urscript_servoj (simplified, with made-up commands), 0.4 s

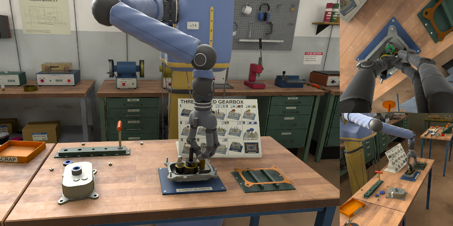R joints 88 26 -110 91 -66 -4 107, 800 -90 111, 3 4 -100, 67 74 5, 0, tips 0 -11 177, 15 13 178, -15 4 176. Torso joints 919. Base. Camera 1659 -273 552, -95 6 -31, 6 100 2
servoj([1.5290, 0.4508, -1.9261, 1.5825, -1.1493, -0.0625, 1.8688])
rq_move(255)
set_thumb([0.000, -0.011, 0.177])
set_index([0.015, 0.013, 0.178])
set_middle([-0.015, 0.004, 0.176])
set_torso([0.919])
set_base([0.000, 0.000, 0.0000])

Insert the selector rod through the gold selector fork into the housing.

rq_move(241)
set_thumb([0.000, -0.017, 0.177])
set_index([0.015, 0.018, 0.178])
set_middle([-0.015, 0.011, 0.176])
set_base([0.000, 0.000, 0.0001])
